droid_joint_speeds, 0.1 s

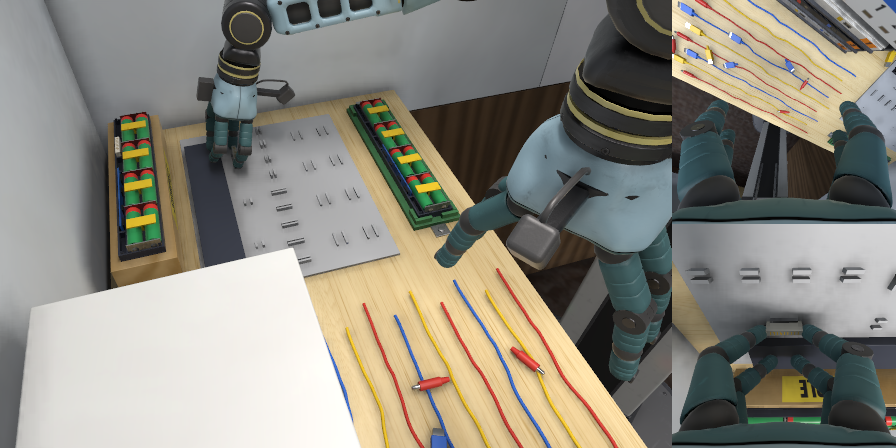R joints -4 31 33 64 32 -63 -102, 349 -625 30, 25 -14 -96, 50 87 0, 33, tips 18 -24 131, 19 25 131, -19 15 128, -19 -15 128. L joints 79 -2 -87 71 -102 90 -17, 457 -84 268, 0 0 -100, 0 -100 0, 112, tips 19 66 131, 19 -66 131, -19 -66 131, -19 66 131. Torso joints 862. Base. Camera 716 -43 561, -51 -46 -73, -68 73 0

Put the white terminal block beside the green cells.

[-0.05, 0.01, 0.04, 0.12, 0.02, -0.08, 0.03, 0.84, 0.000, 0.014, 0.003, 0.000, 0.000, 0.000, 0.000, 0.000, 0.000, 0.000, 0.000, 0.000, 0.00, 0.00, 0.00, 0.00, 0.00, 0.00, 0.00, 0.00, 0.000, 0.000, 0.000, 0.000, 0.000, 0.000, 0.000, 0.000, 0.000, 0.000, 0.000, 0.000, 0.000, 0.000, 0.000, 0.00]
